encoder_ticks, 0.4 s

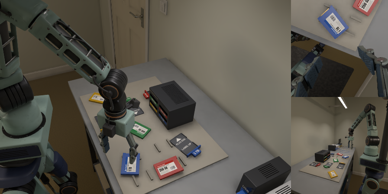R joints 56 14 30 123 -10 45 -73, 359 -185 176, 0 0 -100, 80 -60 0, 90. Torso joints 442. Base. Camera 341 -728 846, 15 77 -62, 98 -19 1
2689,2205,2389,3451,1935,2564,1212,90,442,0,0,2048

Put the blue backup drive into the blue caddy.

2604,2338,2414,3474,1778,2441,1237,90,442,0,0,2048
